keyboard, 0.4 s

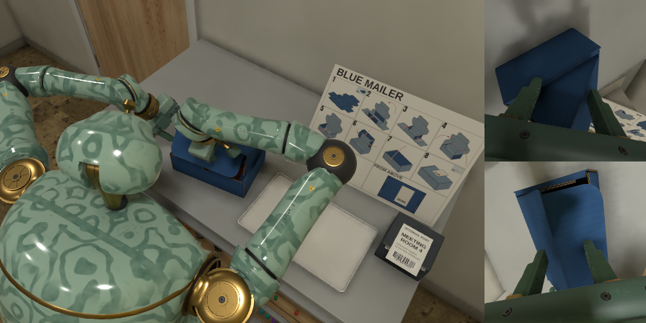R -50 763 625, 17 91 38, -38 42 -82, 50. L -152 813 728, 61 79 11, 65 -57 50, 63. Base. Camera 1701, 2 80 61, 100 -2 0

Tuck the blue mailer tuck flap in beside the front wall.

R> d5 f29 w11 x1 L> z3
